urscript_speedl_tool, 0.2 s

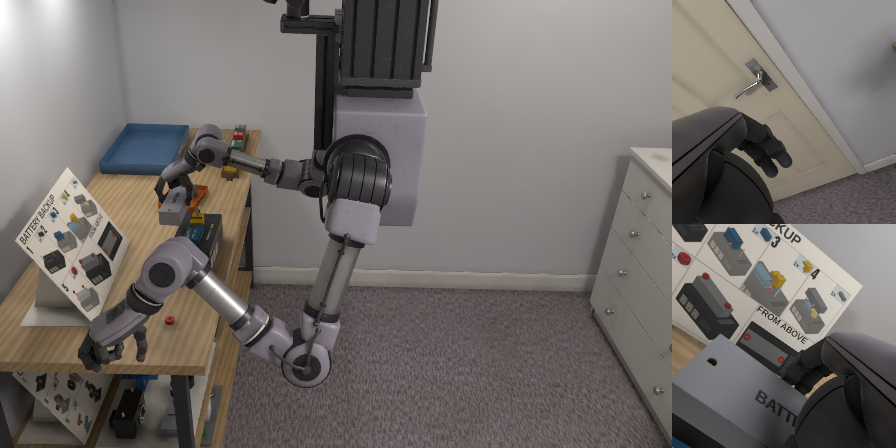R -437 901 1683, -1 100 1, -100 -1 2, 52, tips 15 13 124, 24 81 125, 5 80 125, -12 42 56, -28 40 51. L -368 817 904, 1 100 0, 96 -1 27, 60, tips 15 -9 124, 24 -84 125, 5 -84 125, -11 -40 66, -27 -37 59. Base. Camera 1099, 2 50 87, 100 -4 0

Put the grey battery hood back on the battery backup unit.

speedl(in_tool([0.021, -0.165, -0.062, 0.00, 0.00, 0.00]), a=5) # right
rq_move(155) # right
set_thumb([0.000, -0.006, 0.000]) # right
set_index([0.000, 0.000, 0.000]) # right
set_middle([0.000, 0.000, 0.000]) # right
set_ring([0.000, 0.000, 0.000]) # right
set_little([0.000, 0.000, 0.000]) # right
speedl(in_tool([0.000, 0.000, 0.000, 0.00, 0.00, 0.00]), a=5) # left
rq_move(95) # left
set_thumb([0.000, 0.000, 0.000]) # left
set_index([0.000, 0.000, 0.000]) # left
set_middle([0.000, 0.000, 0.000]) # left
set_ring([0.000, 0.000, 0.000]) # left
set_little([0.000, 0.000, 0.000]) # left
set_base([0.000, 0.000, 0.00])
